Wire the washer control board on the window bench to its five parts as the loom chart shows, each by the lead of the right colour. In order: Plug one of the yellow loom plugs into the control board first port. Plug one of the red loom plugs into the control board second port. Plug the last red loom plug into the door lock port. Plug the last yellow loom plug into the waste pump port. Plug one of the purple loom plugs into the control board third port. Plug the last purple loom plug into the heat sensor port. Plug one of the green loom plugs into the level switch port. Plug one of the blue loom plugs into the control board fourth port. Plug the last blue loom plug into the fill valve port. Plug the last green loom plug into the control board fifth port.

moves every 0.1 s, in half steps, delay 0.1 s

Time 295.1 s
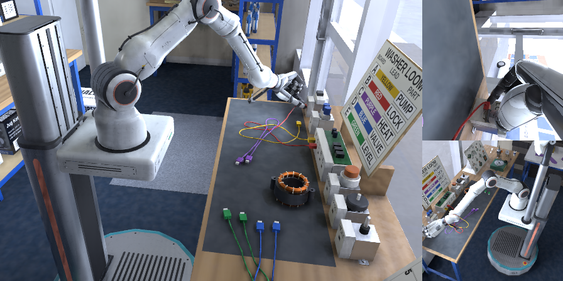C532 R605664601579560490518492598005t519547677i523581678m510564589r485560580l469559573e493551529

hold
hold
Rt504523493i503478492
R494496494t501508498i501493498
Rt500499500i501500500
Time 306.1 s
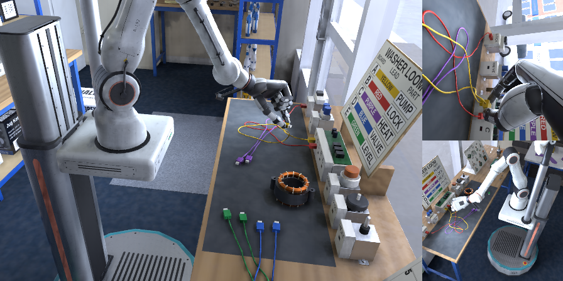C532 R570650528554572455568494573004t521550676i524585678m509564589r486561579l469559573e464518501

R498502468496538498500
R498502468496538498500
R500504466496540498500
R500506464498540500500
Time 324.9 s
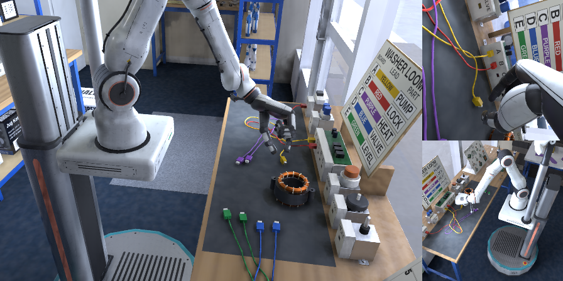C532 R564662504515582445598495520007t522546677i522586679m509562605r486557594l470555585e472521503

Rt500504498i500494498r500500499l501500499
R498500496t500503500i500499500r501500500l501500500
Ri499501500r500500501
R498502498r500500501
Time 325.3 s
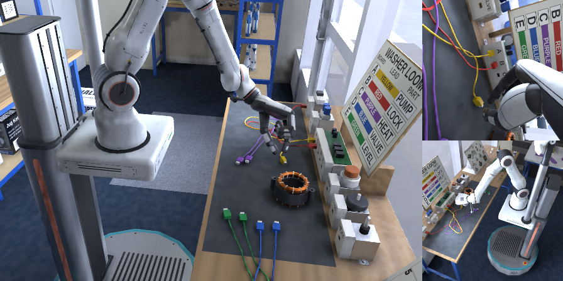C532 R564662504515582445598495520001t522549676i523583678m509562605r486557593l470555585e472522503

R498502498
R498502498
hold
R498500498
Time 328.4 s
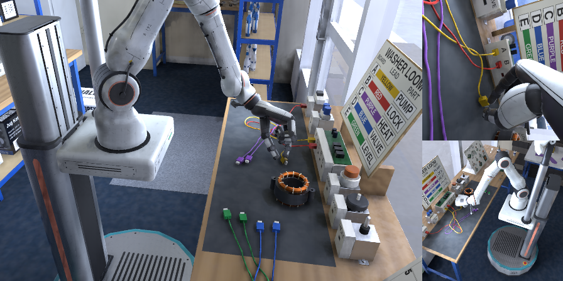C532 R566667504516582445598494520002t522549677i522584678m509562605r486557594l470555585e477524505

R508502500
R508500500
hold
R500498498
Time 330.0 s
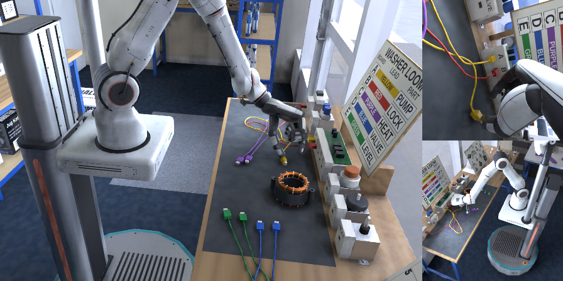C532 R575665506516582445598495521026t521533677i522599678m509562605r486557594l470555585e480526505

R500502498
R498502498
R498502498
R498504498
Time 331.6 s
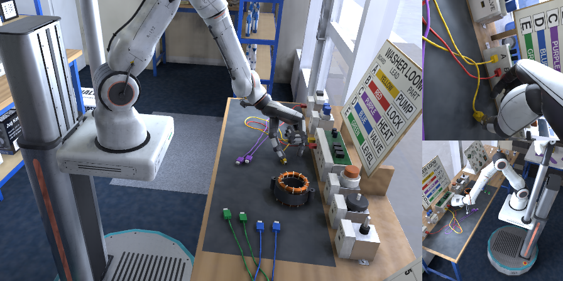C532 R574668506516582445598495521026t520533676i522599678m509562605r486557594l470555585e481527506

R488504495t503499500
R488506495
R488506495t504500500
R488506495
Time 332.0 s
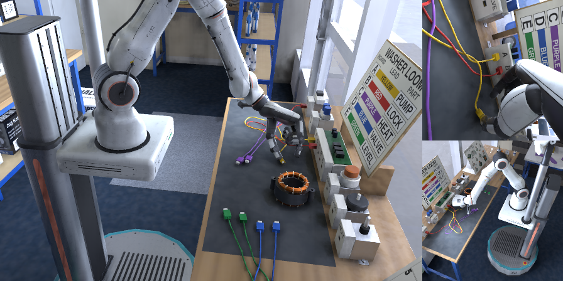C532 R572669505516582445598495521028t520531676i522599678m509562605r486557594l470555585e480527506

R490506495t504502500
R490504495t501502500
R490502495t499501500
Rt498501500
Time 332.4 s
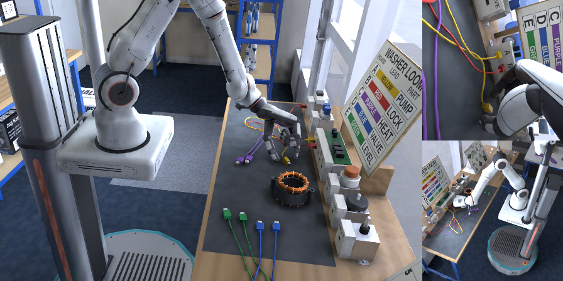C532 R570670505516582445598495521027t524533676i522599678m509562605r486557594l470555585e480527506

R496500498t498500500
hold
hold
R498488498
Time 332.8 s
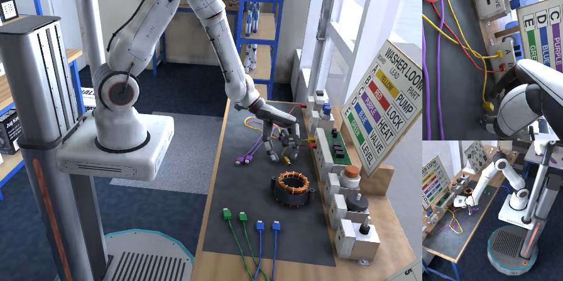C532 R569670505516582445598495521026t522533676i522599678m509562605r486557594l470555585e480527506

R498478498500496500500t500502500i500498500
R498476494500484498500t500504500i500496500
R499482490500476498500i500496500
R500488492500482500500t500504500i500495500
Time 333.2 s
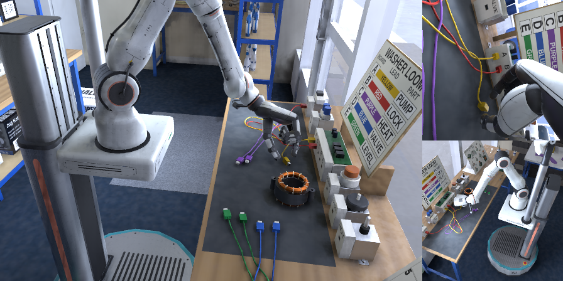C532 R570666504523582447595494531021t522536676i522597678m509561605r486557594l470555585e477524502

R504490498t499503500i499495500
R504492500t499503500i499495500
Rt500503500i500495500
Rt500503500i500494500
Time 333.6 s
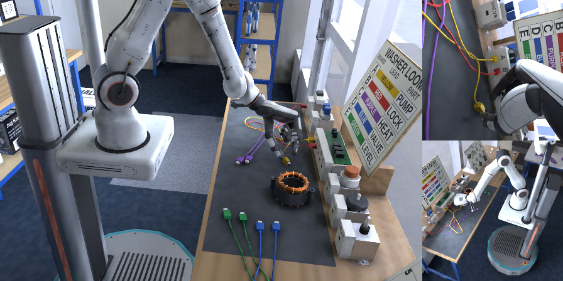C532 R571665504524582448594494534015t521540676i521591678m509561605r486557594l470555585e476523501

Rt500504500i500494500
R498500498t500504500i501494500
Rt500504500i501494500
R498502500t500504500i501494500
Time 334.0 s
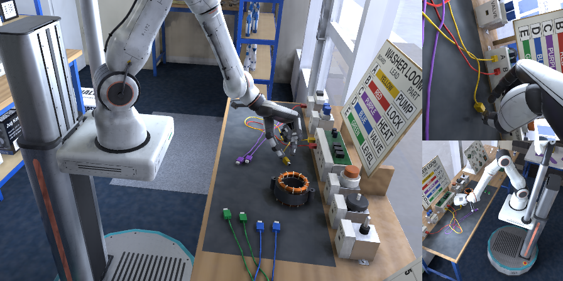C532 R571665504524582448594494534005t521545676i523583678m509562605r486557594l470555585e476523501

Rt500504500i501494500
R498500498t500504500i501494500
R498500498t500504500i501494500
Rt500504500
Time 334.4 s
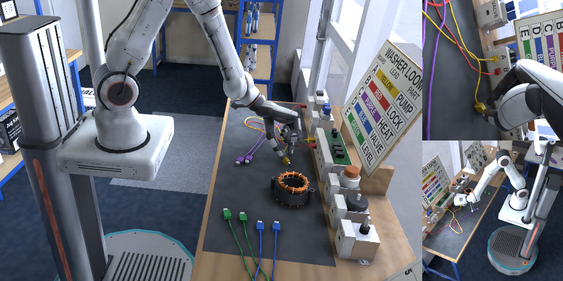C532 R571666504524582448594494534000t522550676i524576679m509562605r486557594l470555585e476523502

R498500498t500504500
R498502498t500504500
Rt500504500
R500502498t500504500
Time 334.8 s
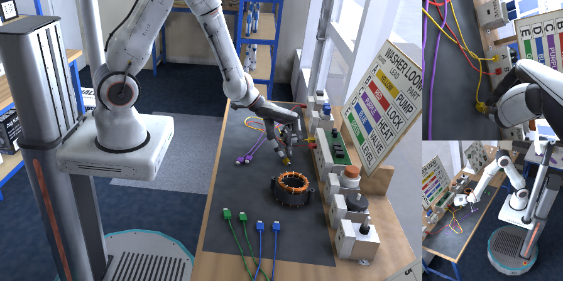C532 R571666504524582448594494534000t522554677i524574679m509562605r486557594l470555585e477524502

R500502498t499505500
R498502498t500503500i500499500
R496502498t500504498i500495498m500500499r500500498l500500498
R496502498t500503499m500500496r500500496l500500497
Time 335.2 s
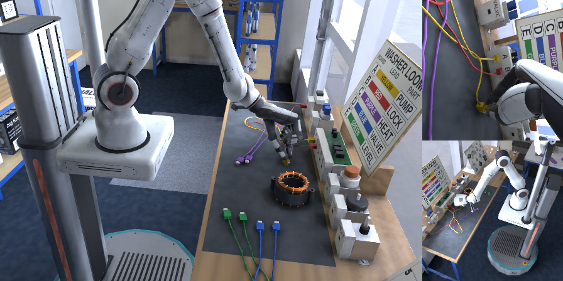C532 R571667504524582448594494534000t521556677i524574679m509562605r486557594l470555585e478524502

R494502498t500505498
R490502495m500500497r500501497l500501498
R488504495
R486504495t501508498i501497499m500500499l500501499
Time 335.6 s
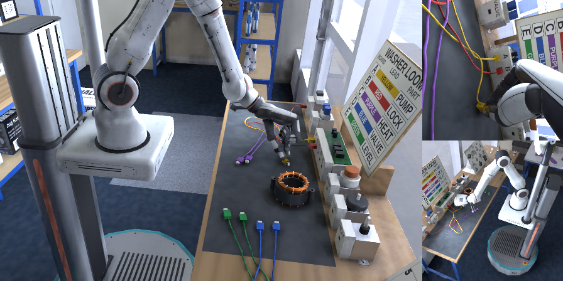C532 R570667504524582448594494534000t521555677i524571678m509562601r486558590l470556581e477524502

R484504493i501496499m500500498r500500499l501500498
R484504493r499500498
R486506493t501509498i501493498m500501496r499501497l501500497
R492504496r500501497l500501498
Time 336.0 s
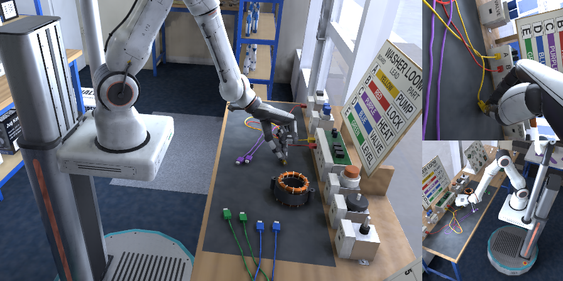C532 R567668503524582448594494534000t521558676i524570678m509562598r486558587l470557579e476523502

Rl500501498
Rm500500499r500501498
Ri501493498
hold
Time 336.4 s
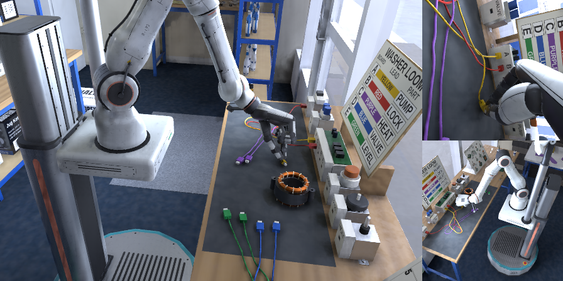C532 R567668503524582448594494534000t520557677i524571678m509563596r486559585l469558577e476523502

R496502496
R492504496500500502500t502509497
R492504496
R494504496
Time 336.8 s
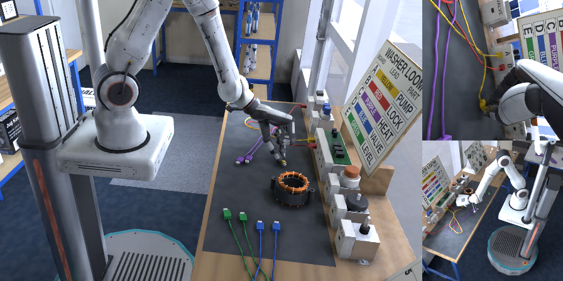C532 R566668502523582448594495534000t520555677i524570678m509563596r486559585l469558577e476523502

R494504496i501493498
R494504496
R494506496t502505499i500501500m500499503r500499503l501499502
Rt502508498i501497499m500499504r500499504l501499503
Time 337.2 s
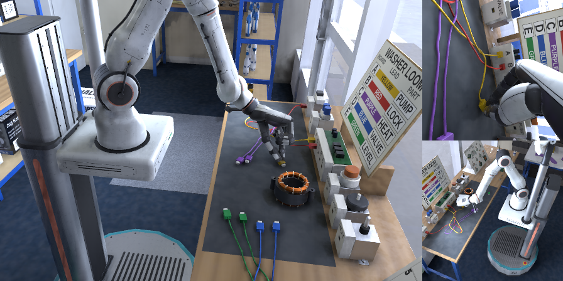C532 R565668502524582448594495534000t520555677i524571678m509562596r486559585l469557577e476523502

Rt502512497i501493498m500500501r500500501l501500501
Rt502513496i501491497m500500496r500501496l500501497
Rt502511497i501491497
Rt502509498i501494498m500500496r500501496l500501497
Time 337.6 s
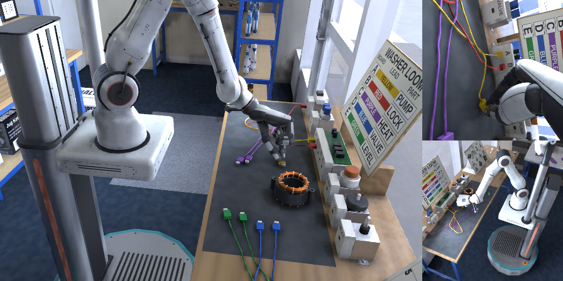C532 R565668502524582448594495534000t520557677i524573678m509562595r486559584l469558576e476523502

Rt502508498m500501497r499501497l500501498
Rt502503499i501499500m500501500r499500500l501500500
Rt502504498i501497499m500500504r500499504l501499503
R492510494502502502500t502508498i501494498l501498504
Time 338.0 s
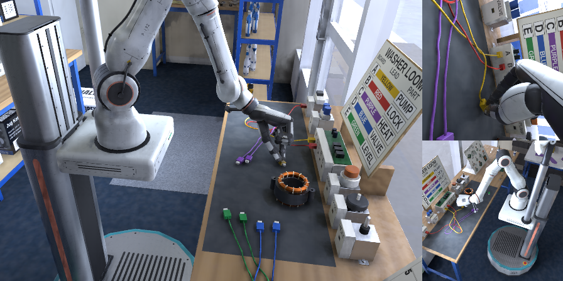C532 R565668502524582448594495534000t520556677i524574679m509562595r486559584l470558576e476523502

R490512491t502508498l501499502
Rt502503499i500500499m500500503r500500503l500500502
Rt502495499i499508500m500500506l500500502
Rt502491500i499510500m500500503r500500503l500500504
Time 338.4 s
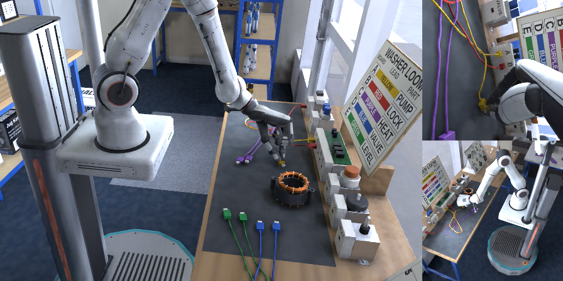C532 R564668502524582448594494534000t520556676i523575678m509562600r486558588l469557580e476523501

Rt501491500i498512500m500500503r500500503
Ri499513501m500500503r500500503
Ri498513502r500500503l500499502
Ri499510502m500500502r500499502
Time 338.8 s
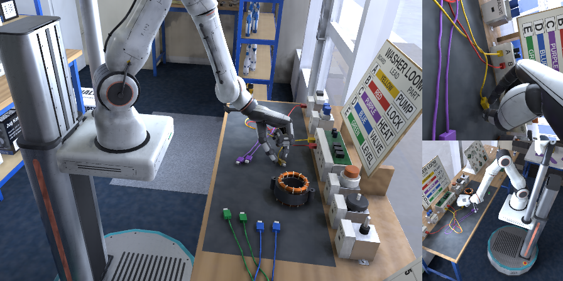C532 R564669501523582448594495534007t521547676i522588678m509562604r486558592l469556583e476523501

Rr500499502l501499501
R500500498i500501500l501500501
R502502500i500499500
R504502500i500498500
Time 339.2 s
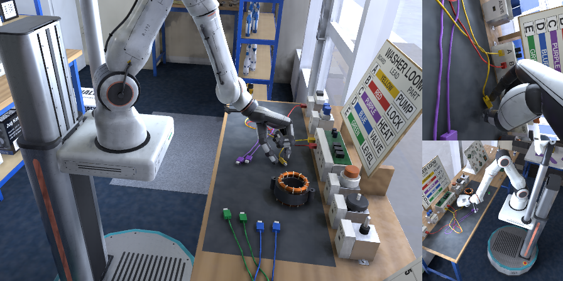C532 R565670502523582448594495533008t521547676i522591678m509562605r486557594l470556585e477524502

R504504500i500497500
R502506500i500496500
R502506498i500495500
R500508498i500494499
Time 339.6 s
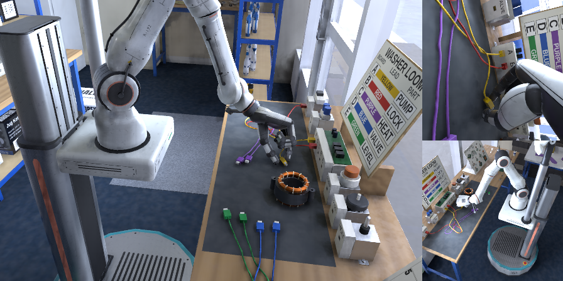C532 R566671502523582448594495533007t521547676i522589679m509562605r486557594l470556585e478524502

R500506498
R500504500i500499499
hold
Ri500501500
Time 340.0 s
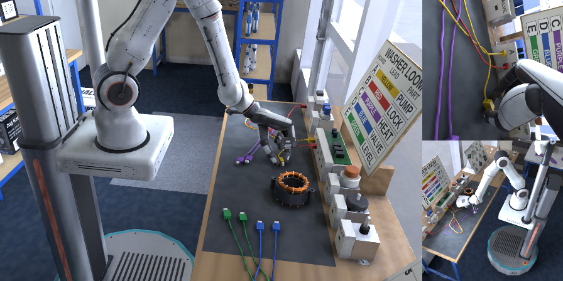C532 R566672502522582448594496533005t519547676i522585678m509562605r486557594l470556585e479525503

Rt503500501
hold
Rt503503500i500498500r500500499l500500499
Rt503500500i500501500r499500500l500499500
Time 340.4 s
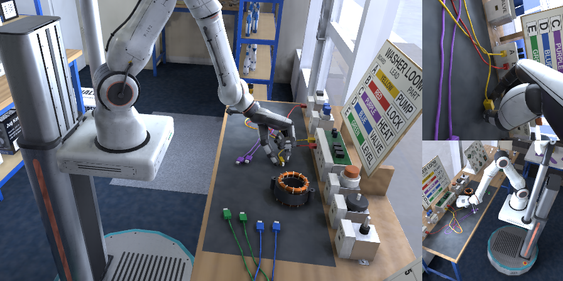C532 R566672502522582448594496533005t519547677i522585678m509562605r486557594l470556585e479525503

R500500496
R500490496t504500500r500500501
R498480498
R498468498t501500500l500501500
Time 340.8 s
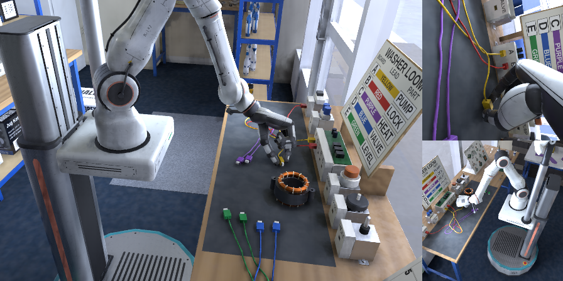C532 R566669502522582448594496534005t523547677i522585678m509562605r486557594l470555585e477524502

R500468498498502502500t499502500i500499501
R508482500495506512500t499504499i500498500m500499499r500500499l501501499
R512498505495510520500t499501500i499500500m500499500l501500500
R514502505493510524500i500499500r499500500
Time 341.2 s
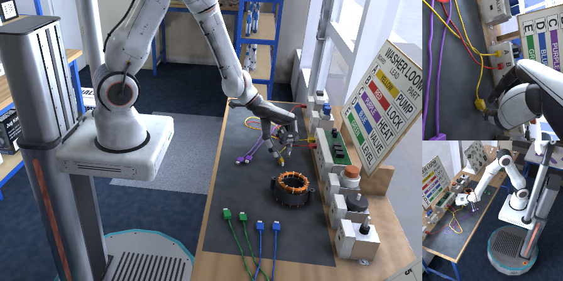C532 R567666502511582444596506528002t522549676i522584678m509562605r486557593l470556584e475523501

R514502505493510524500m500500501r500500501
R514502507495510524500
R512504505495510524500
R512504505493510524500
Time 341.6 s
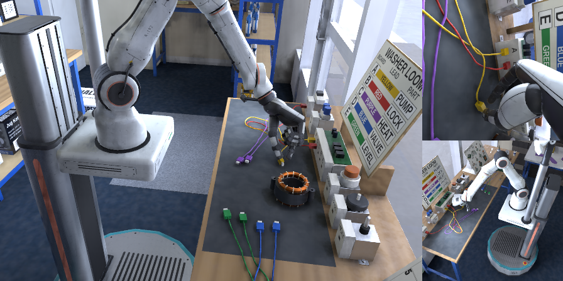C532 R569667503495580441595522521003t521549677i523584678m509562606r486557594l470556585e481527504

R510504505495508520500
R504500502497504512500
hold
hold
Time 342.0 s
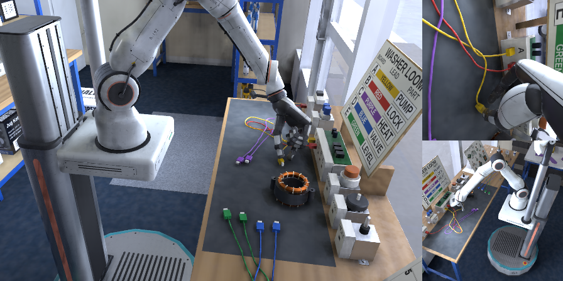C532 R570668504484577439593533517003t521549677i523584678m509562606r486557594l470556585e485530505

hold
R498504500
R496510502
R496508502
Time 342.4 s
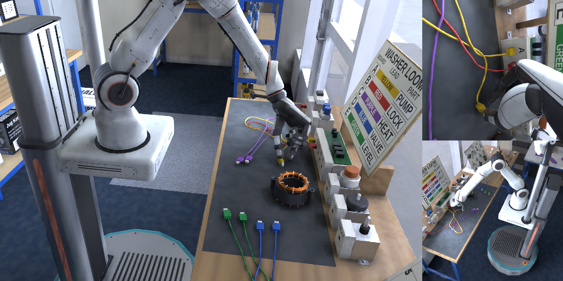C532 R570669504484578439593532517003t521548677i523584678m509562606r486557594l470556585e485530506

R498504500
R496502498500500504500
R494502498500500508500t501501500
R492504496500500508500
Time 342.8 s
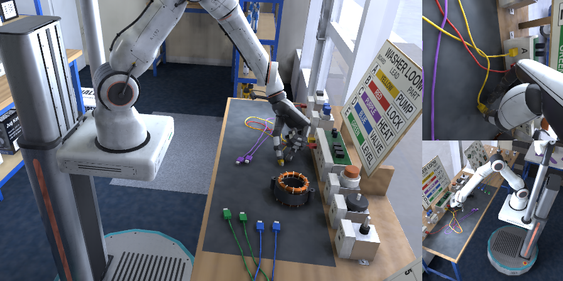C532 R569670504482577438592536517003t520548677i523584678m509562606r486557594l470556585e486531506

R490504495500500508500t502501500
R488504495
R486504493t503501500
R486502493502500494500
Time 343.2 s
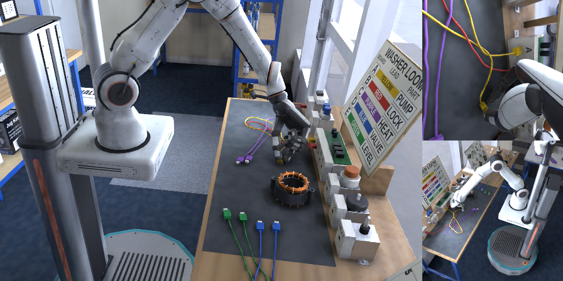C532 R567670504480576438591538517004t520548677i523584678m509562606r486557594l470556585e486531506

R484502493503500488500t504502500
R484502493503500484500
R486502495503500484500t503503499
R492502498503500488500
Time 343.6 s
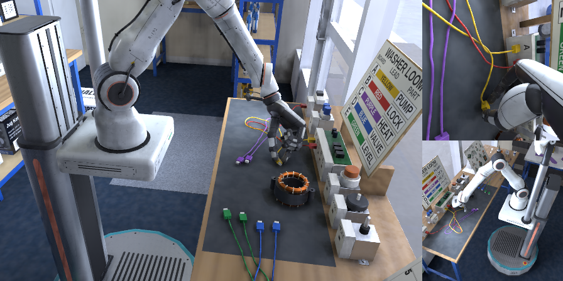C532 R565670503487579440594529518004t522547677i523584678m509562606r486557594l470556585e483528505

Rt502504499
hold
Rt502505499
R496502498t501504499i500498499r500500499
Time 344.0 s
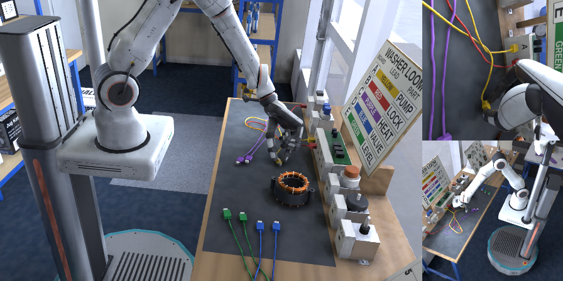C532 R565670503489579440595527518004t521547677i522584678m509562606r486557594l470556585e482528505

R494502496500500494500t501506498i501494498m500500497r500500497l500500498
R490502495503500486500t501507498i501493498m500499495r500500496l501500496
R486502495503500482500r500500496
R484504495505502480500m500500495r500500496l501501496
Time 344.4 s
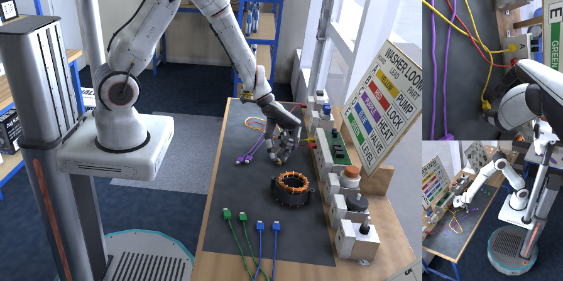C532 R564670503495580441597519518003t521548676i522583678m509561602r486557590l470556581e480527505

R484504495505502480500m500500495r500500496l501501496
R484504495503500480500r500500496
R484506495503500480500m500500496r500501496l500501497
R486506495503500480500m500500496r499501496l500501497
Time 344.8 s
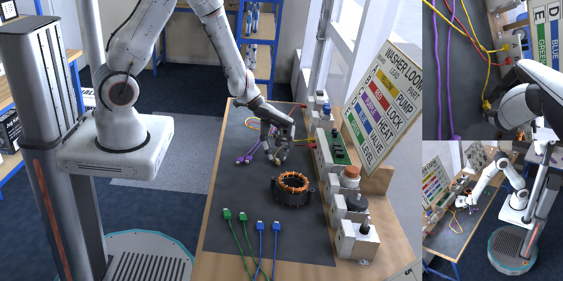C532 R563671503508582443598503518003t521548676i522584678m509562596r486557585l470557577e478525506

R490506495503500488500
Rm500501497r499502498l500501498
hold
hold
R494506498500500502500t501503499i501497499
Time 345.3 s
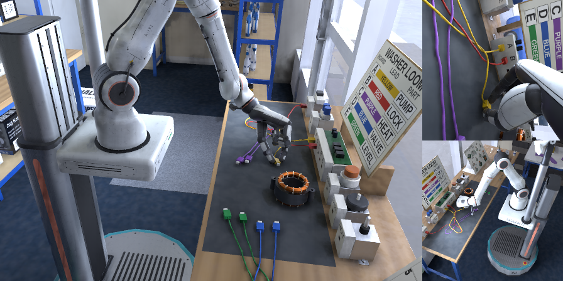C532 R562671503513582444598497518004t521548676i522584678m509563592r486559582l469559574e478525506

R496508498500500504500t500499500i500499500m500499501r500499501l500500501
R496508496500500506500i500501500
Ri500499500
R496504498500500502500
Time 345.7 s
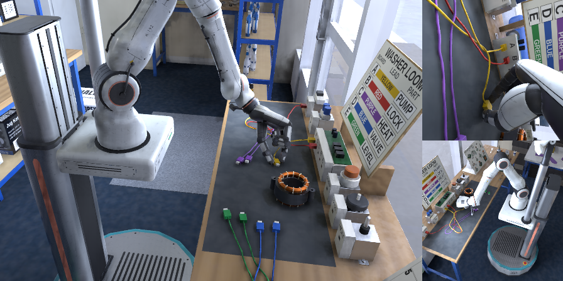C532 R562672503511582444598500518006t521546676i522585678m510562593r486558583l469558575e478526506

hold
Rt500502500
R498504496
Ri500498499
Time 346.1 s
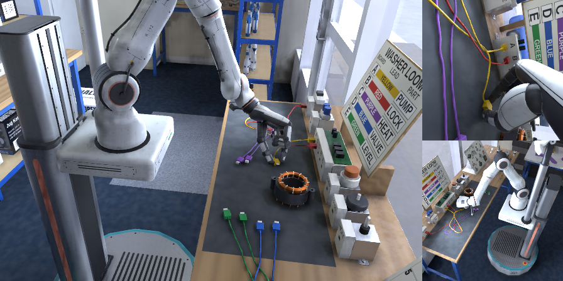C532 R562672503511582444598500518006t521546677i522585679m510562593r486558583l469558575e478526506

Rt500503499
R498504496502500502500
R498502496508500502500
R498500494514500503500
